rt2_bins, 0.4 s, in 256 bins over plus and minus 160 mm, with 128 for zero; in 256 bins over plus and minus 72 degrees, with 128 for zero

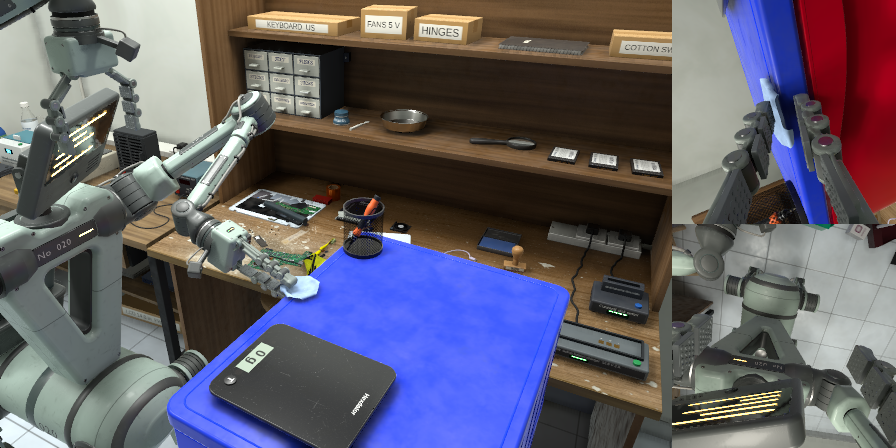R 332 -24 559, 0 0 -100, 0 -100 0, 116. L 578 96 284, 95 -6 -31, -31 2 -95, 21. Camera 1027 -559 838, -41 78 -48, 89 46 0

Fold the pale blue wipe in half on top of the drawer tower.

0 128 128 128 128 128 128 0 127 128 135 128 128 128 255
